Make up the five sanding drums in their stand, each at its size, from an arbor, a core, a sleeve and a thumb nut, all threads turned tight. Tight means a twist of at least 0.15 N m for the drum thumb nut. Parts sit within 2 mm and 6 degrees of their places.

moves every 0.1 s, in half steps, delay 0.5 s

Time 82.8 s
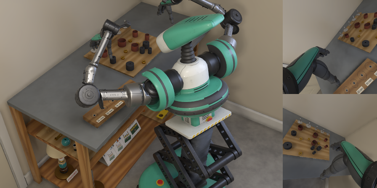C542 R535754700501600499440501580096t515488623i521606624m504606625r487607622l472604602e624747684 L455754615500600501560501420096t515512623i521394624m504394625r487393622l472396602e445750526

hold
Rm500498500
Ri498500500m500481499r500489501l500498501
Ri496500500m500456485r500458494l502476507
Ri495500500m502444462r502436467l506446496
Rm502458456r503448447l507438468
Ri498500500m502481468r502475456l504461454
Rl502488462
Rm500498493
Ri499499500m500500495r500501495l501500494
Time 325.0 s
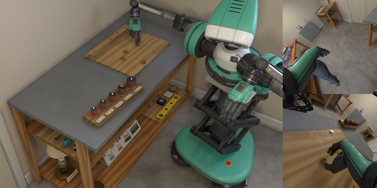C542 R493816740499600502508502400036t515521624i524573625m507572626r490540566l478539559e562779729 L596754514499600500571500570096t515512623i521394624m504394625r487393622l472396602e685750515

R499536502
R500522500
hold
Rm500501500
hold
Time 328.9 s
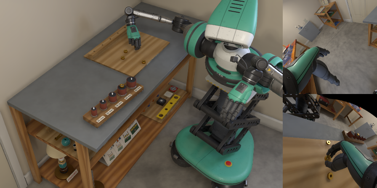C542 R492814714499600501536501407017t516530624i523563625m506562625r490543555l478542551e560782728 L596754514499600500571500570096t515512623i521394624m504394625r487393622l472396602e685750515

R496482402500470500500e468490493
R496478395500466500500e459482492
R497480393500466500500e450480487
R496480392500466500500e448482483
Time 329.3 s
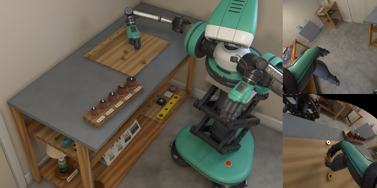C542 R492814712499600501538501407017t516530624i523563625m506562625r490543555l478542551e560782728 L596754514499600500571501570096t515512623i521394624m504394625r487393622l472396602e685750515

R494478394500468500500e440476477
R494478394499466502500e438470473
R496480395499466502500e434464468
R496480395499466502500
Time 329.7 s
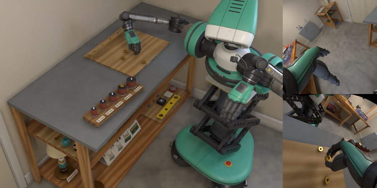C542 R491810693499600501556502417017t515530624i523563625m506562625r490543555l478542551e553780727 L596754514499600500571501570096t515512623i521394624m504394625r487393622l472396602e685750515

R494482394500468500500
R493478392500468500500
R496480395500468500500
R498480402499468502500
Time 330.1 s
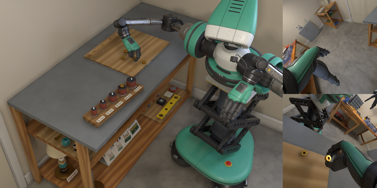C542 R491806671499600502574502433017t515530624i523563625m506562625r490543555l478542551e541775722 L596754514499600500571501570096t515512623i521394624m504394625r487393622l472396602e685749515

R497486413499472502500
R498502436500480500500
R497518460498488499500
R498518483
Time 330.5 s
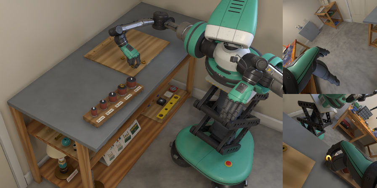C542 R490803649498600502588502453017t515530624i523563625m506562625r490543555l478542551e526766713 L596754514500600500571500570096t515512623i521394624m504394625r487393622l472396602e685750515

R501508496499498502500
hold
hold
hold
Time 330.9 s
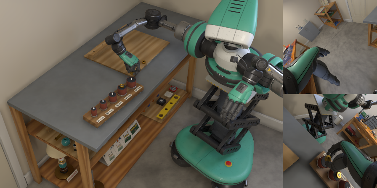C542 R489801631498600502596502471017t515530624i523563625m506562625r490543555l478542551e516757699 L596754514499600500571501570096t515512623i521394624m504394625r487393622l472396602e685750515

hold
Ri499492497
hold
hold
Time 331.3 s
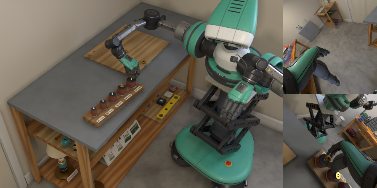C542 R489803629498600501596502473017t515530624i523563625m506562625r490543555l478542551e514756697 L596754514499600500571501570096t515512623i521394624m504394625r487393622l472396602e685750515

R496504502498500496500
R493508502498500493500
R496512502498500493500
R499512502500500497500
R500512500
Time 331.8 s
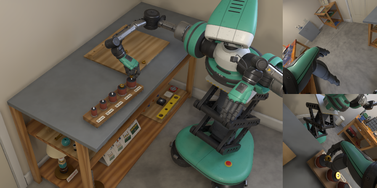C542 R489803629498600501596503473017t514530624i523563625m506562625r490543555l478542551e514756698 L596754514499600500571500570096t515512623i521394624m504394625r487393622l472396602e685750515

R500512500500502500500
R500508500500512500500
R499502502500524500500
R499502502500534500500
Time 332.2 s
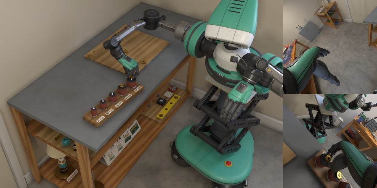C542 R488805629501600500596499473017t514530624i523563625m506562625r490543555l478542551e514756697 L596754514499600500571500570096t515512623i521394624m504394625r487393622l472396602e685750515

R500502500500536500500
R500502500500538500500
R500502500501538498500t503514497m500492497
R499502502501538498500
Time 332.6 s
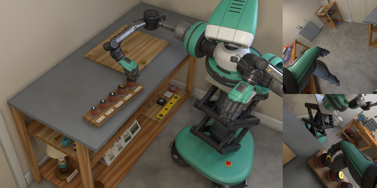C542 R489807629502600500595498470017t514530624i523563625m506562625r490543555l478542551e514757697 L596754514499600500571501570096t515512623i521394624m504394625r487393622l472396602e685750515

R499502502500536500500
R500502500500534500500
R500502500500530500500
R499502502500518500500
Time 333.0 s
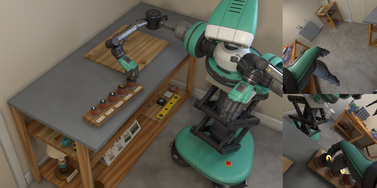C542 R489807629501600500585499448017t513530624i524563625m506562625r490543555l478542551e517759702 L596754514499600500571500570096t515512623i521394624m504394625r487393622l472396602e685750515

hold
hold
R500502500t504514496
hold
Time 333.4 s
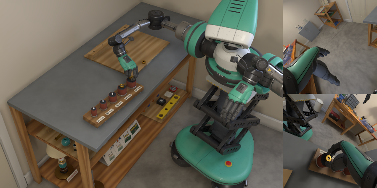C542 R489807629502600500570499428017t513530625i524563625m506562625r490543555l478542551e521762707 L596754514499600500571500570096t515512623i521394624m504394625r487393622l472396602e685750515

hold
hold
Rt501507498i499496499m500496499
Rt499500500i500499500m500500501
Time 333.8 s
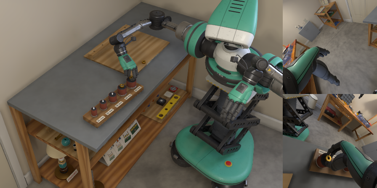C542 R488807629502600500564499423017t513530625i524563625m506562625r490543555l478542551e523764709 L596754514499600500571500570096t515512623i521394624m504394625r487393622l472396602e685750515

Rt500499500i500501500m500501500
Rt500499500i500502500m500502500
Rt500498500i500502500m500502499
Rt500497500i500503500m500503500
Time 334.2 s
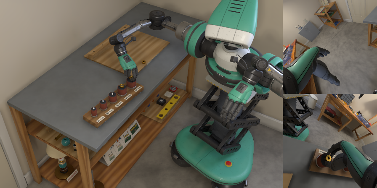C542 R488807629502600500564499423017t515530625i524563625m506562625r490543555l478542551e523764709 L596754514499600500571500570096t515512623i521394624m504394625r487393622l472396602e685750515

Rt500496500i500503500m500504500
Rr500499501l500499501
Rt500499500i500501500r500499502
Rr500499505l501498505
R500498500500494500500r500499504l501499504
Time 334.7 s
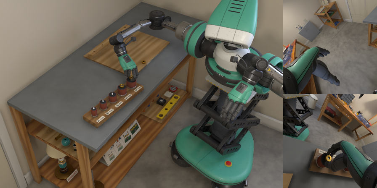C542 R488807629502600500564499423022t514527625i524565625m506565625r490543555l478542551e523764709 L596754514499600500571500570096t515512623i521394624m504394625r487393622l472396602e685750515

R500498500500480500500t501501500r500498506
R500498500499468502500r500500504l501499503
R500498500500462503500r500501503
R502498501500460503500r500500502l500499503
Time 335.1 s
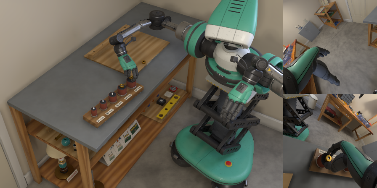C542 R488807629502600500564499423029t514524625i524568625m506568626r490542557l478541552e523764709 L596754514499600500571501570096t515512623i521394624m504394625r487393622l472396602e685750515

R502498501500460503500r500500502
R503498500500462500500
R501498498500464500500r500499501
R497498488502474501500r500499501
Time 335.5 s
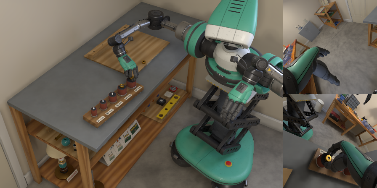C542 R488807629501600500575499434028t515525625i524568625m506568626r490541563l479539557e521762707 L596754514499600500571501570096t515512623i521394624m504394625r487393622l472396602e685750515

R487498468
R497498468500496500500
R522500491
R534500525
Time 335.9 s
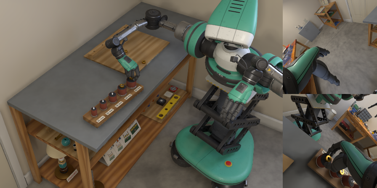C542 R489807629500600500590499457028t515525625i524568625m506568626r490541565l478539559e517758702 L596754514499600500571501570096t515512623i521394624m504394625r487393622l472396602e685750515

R526500552
R504500555
R482502541t506505499
R466498509
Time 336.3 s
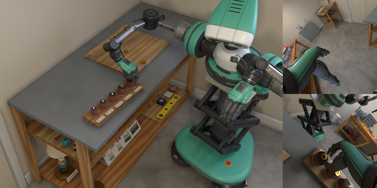C542 R488807624500600500594500466028t515525625i524568625m506568626r490540566l478539559e513754695 L596754514500600500571500570096t515512623i521394624m504394625r487393622l472396602e685750515

R460500473
R474500451
R495502444t499500500m500495498
R516500462m500495498
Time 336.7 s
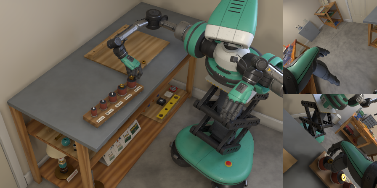C542 R491807633500600499594500466029t514524625i524568625m506568626r490540566l478539559e518759703 L596754514499600500571500570096t515512623i521394624m504394625r487393622l472396602e685750515

R536500492m500499499
R541498525
R529500552
R505500554t503501500
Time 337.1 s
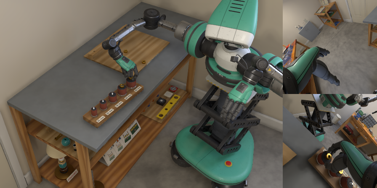C542 R486807628500600500594500466030t516526624i525571626m506570626r490540566l478539559e514755697 L596754514499600500571501570096t515512623i521394624m504394625r487393622l472396602e685750515

R480502540
R464498508
R460500473
R473500452e471476456
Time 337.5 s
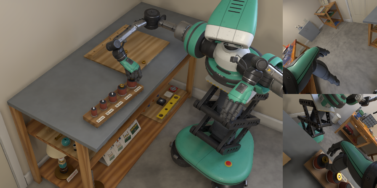C542 R492806628499600500594500466030t510522624i524568625m506568625r490540566l478539559e515756698 L596754514499600500571500570096t515512623i521394624m504394625r487393622l472396602e685750515

R493502445e477484463
R516500462m500495500e493496490
R536500492i499497500m500499500e510510517
R541498525
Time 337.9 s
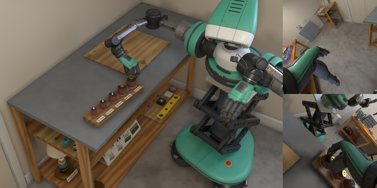C542 R487806633500600500594500466029t515525624i524568625m507570625r490540566l478539559e517758702 L596754514499600500571501570096t515512623i521394624m504394625r487393622l472396602e685750515

R527500550m500501500
R505500554t502501500
R482500541t505505500
R464498508
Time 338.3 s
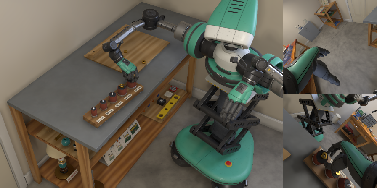C542 R488807624500600500594500466027t515525624i524568625m506568625r490540566l478539559e513754695 L596754513500600500571500570096t515512623i521394624m504394625r487393622l472396602e685750515

R460500473t500501500
R474502451
R495502444m499495499
R517502460m499495499
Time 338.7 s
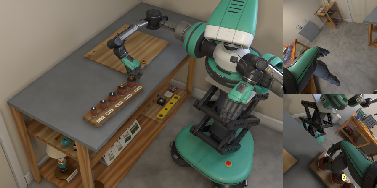C542 R491807633500600499594500465029t515524624i523568625m506568625r490540566l478539559e518759703 L596754514499600500571500570096t515512623i521394624m504394625r487393622l472396602e685750515

R536500492m500499500
R540498527
R529498552
R505500554
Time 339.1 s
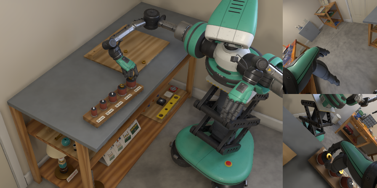C542 R486807628500600500594500466030t515526624i524571626m507570626r490540566l478539559e514756697 L596754514499600500571501570096t515512623i521394624m504394625r487393622l472396602e685750515

R480502540t507506500
R464500508t503503500
R460500473t501501500
R474498451t499500500
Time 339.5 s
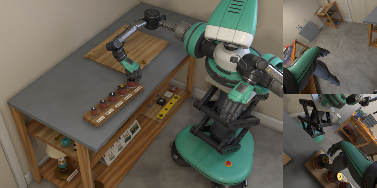C542 R491807628499600500594500465031t510522624i523568625m506568625r490540566l478539559e515756699 L596754514500600500571500570096t515512623i521394624m504394625r487393622l472396602e685750515

R493500445m499495499
R516502462m499495499
R536500492m500499499
R541498525
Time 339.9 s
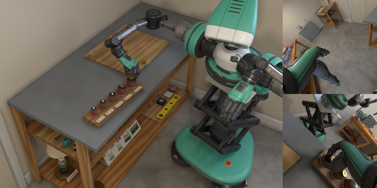C542 R487807633500600500594500466028t516526624i523568625m507570626r490540566l478539559e517758702 L596754514499600500571501570096t515512623i521394624m504394625r487393622l472396602e685750515

R529498552m500501500
R505500554
R480502540t507505500
R464500508
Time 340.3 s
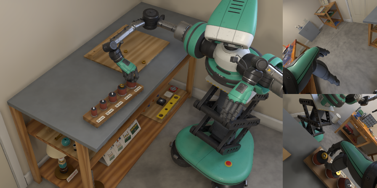C542 R488807625500600500594500466027t515526624i523568626m506568625r490540566l478539559e513754695 L596754513500600500571500570096t515512623i521394624m504394625r487393622l472396602e685750515

R460500473t501501500
R474498451m500499500e472476454
R493500445 Le502498501
R516502462m500495499e493496490
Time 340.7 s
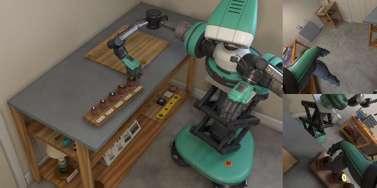C542 R491807633500600499594500465029t514524625i523568625m506569625r490540566l478539559e518759703 L596754514499600500571500570096t515512623i521394624m504394625r487393622l472396602e685750515

R536498492m500499500
R541502525
R529496549
R505500554
